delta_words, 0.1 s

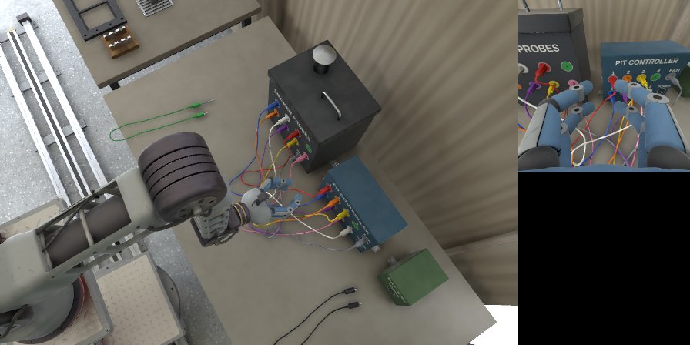R 88 993 281, 82 36 44, 48 -1 -88, 30, tips 19 -23 147, 18 23 146, -18 23 146, -18 -23 147. Base. Camera 1175, 0 95 32, 100 0 0

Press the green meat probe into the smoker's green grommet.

R left 38 down 1 away 42 cw 1 open 1t500501500i500500500m500501500r500500500 B500500500
